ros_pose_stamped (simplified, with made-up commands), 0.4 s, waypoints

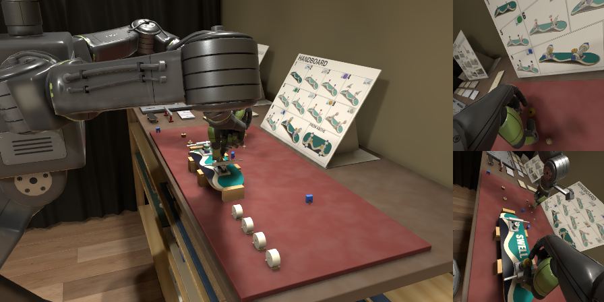R 404 -54 80, -1 0 -100, 61 79 -1, 6, tips 17 32 106, 18 63 107, 7 45 63, -10 43 56, -22 42 51. L 584 250 33, 0 -1 -100, -76 -65 0, 16, tips 17 -25 106, 17 -69 108, 6 -43 74, -10 -40 66, -21 -39 60. Base. Camera 136 -851 425, 31 88 -36, 94 -34 -1
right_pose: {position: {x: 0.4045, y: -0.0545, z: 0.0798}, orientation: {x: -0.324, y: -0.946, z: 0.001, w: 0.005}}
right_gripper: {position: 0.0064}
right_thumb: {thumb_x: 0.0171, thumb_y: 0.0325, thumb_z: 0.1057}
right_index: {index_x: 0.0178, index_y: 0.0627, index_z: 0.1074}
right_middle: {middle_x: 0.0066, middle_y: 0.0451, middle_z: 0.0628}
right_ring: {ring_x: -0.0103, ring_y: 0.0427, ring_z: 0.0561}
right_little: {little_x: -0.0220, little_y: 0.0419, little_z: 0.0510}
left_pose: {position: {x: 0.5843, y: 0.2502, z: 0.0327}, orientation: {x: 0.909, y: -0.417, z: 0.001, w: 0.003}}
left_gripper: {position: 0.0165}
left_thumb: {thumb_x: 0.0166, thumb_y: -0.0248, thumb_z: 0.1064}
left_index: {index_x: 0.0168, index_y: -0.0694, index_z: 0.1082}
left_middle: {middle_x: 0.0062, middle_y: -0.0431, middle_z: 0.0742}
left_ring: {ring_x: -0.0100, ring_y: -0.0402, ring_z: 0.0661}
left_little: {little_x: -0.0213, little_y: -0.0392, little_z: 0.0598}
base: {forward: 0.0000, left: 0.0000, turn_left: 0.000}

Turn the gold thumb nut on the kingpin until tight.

right_pose: {position: {x: 0.4029, y: -0.0551, z: 0.0779}, orientation: {x: -0.639, y: -0.769, z: 0.002, w: 0.002}}
right_gripper: {position: 0.0000}
right_thumb: {thumb_x: 0.0182, thumb_y: 0.0384, thumb_z: 0.1036}
right_index: {index_x: 0.0190, index_y: 0.0559, index_z: 0.1045}
right_middle: {middle_x: 0.0066, middle_y: 0.0452, middle_z: 0.0633}
right_ring: {ring_x: -0.0106, ring_y: 0.0430, ring_z: 0.0558}
right_little: {little_x: -0.0218, little_y: 0.0418, little_z: 0.0507}
left_pose: {position: {x: 0.5841, y: 0.2504, z: 0.0335}, orientation: {x: 0.909, y: -0.417, z: 0.002, w: 0.003}}
left_gripper: {position: 0.0162}
left_thumb: {thumb_x: 0.0166, thumb_y: -0.0246, thumb_z: 0.1064}
left_index: {index_x: 0.0164, index_y: -0.0694, index_z: 0.1081}
left_middle: {middle_x: 0.0062, middle_y: -0.0433, middle_z: 0.0737}
left_little: {little_x: -0.0209, little_y: -0.0392, little_z: 0.0597}
base: {forward: 0.0001, left: 0.0000, turn_left: 0.000}
